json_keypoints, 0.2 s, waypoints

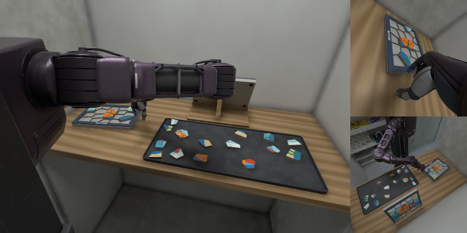R 441 -191 891, 2 2 -100, 69 72 3, 28, tips 13 11 104, 13 68 106, 5 37 62, -9 34 56, -18 32 50. Base. Camera -294 -333 1307, 87 -1 -50, -1 -100 0
{"arm": {"points": [438.5, -193.3, 1011.0, 424.0, -208.4, 890.4, 457.5, -173.6, 891.6], "thumb": [12.8, 11.2, 104.4], "index": [12.8, 67.6, 105.5], "middle": [5.4, 36.7, 62.1], "ring": [-8.6, 34.0, 55.6], "little": [-18.1, 32.4, 50.2]}, "base": [0.0, 0.0, 0.000]}

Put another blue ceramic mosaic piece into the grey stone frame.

{"arm": {"points": [436.9, -193.1, 1011.9, 422.5, -208.4, 891.2, 456.2, -173.4, 892.6], "thumb": [12.9, 11.0, 104.4], "index": [12.8, 67.8, 105.5], "middle": [5.5, 36.6, 61.4], "ring": [-8.6, 34.1, 55.1], "little": [-17.9, 32.4, 50.2]}, "base": [-29.3, 8.4, 0.002]}
